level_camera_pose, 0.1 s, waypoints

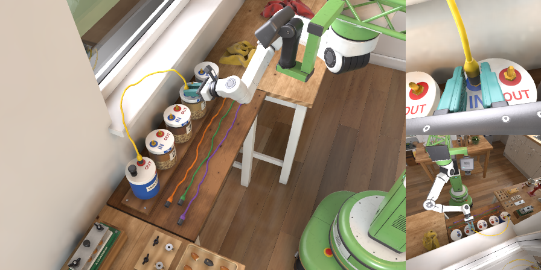R -108 1064 1084, -83 40 39, 42 0 91, 24. Base. Camera 2041, -4 78 62, 100 5 0
R473766521417540539542500591024 B500500500

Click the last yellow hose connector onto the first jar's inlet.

R473766521417539539542500591027
